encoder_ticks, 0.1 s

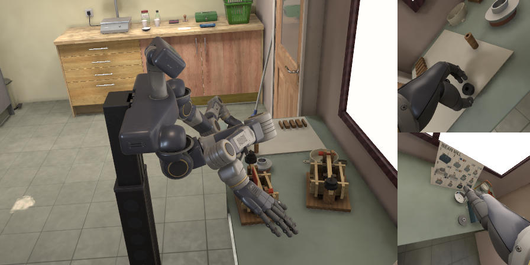R joints -9 103 65 122 -78 -99 -79, 318 -438 1144, -1 1 -100, 85 -53 -2, 28, tips 56 104 74, 27 141 100, 4 153 102, -18 144 97, -40 121 87. L joints 54 49 37 43 10 -91 -98, 373 627 814, 0 0 -100, -95 31 0, 44, tips 16 -17 124, 24 -76 125, 6 -76 125, -10 -40 66, -21 -40 59. Torso joints 611. Base. Camera 163 -1288 1908, 0 88 -48, 100 -4 -7
1942,3218,2787,3431,1159,920,1155,28,56,104,74,27,141,100,4,153,102,-18,144,97,-40,121,87,2664,2605,2468,2542,2161,1014,936,44,16,-17,124,24,-76,125,6,-76,125,-10,-40,66,-21,-40,59,611,0,0,2048

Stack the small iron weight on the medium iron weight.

1942,3218,2787,3431,1159,920,1155,28,56,104,74,27,144,96,5,153,102,-18,144,97,-40,123,84,2668,2601,2468,2530,2162,1027,929,36,16,-19,124,24,-74,125,6,-74,125,-10,-40,65,-21,-39,59,611,0,0,2048
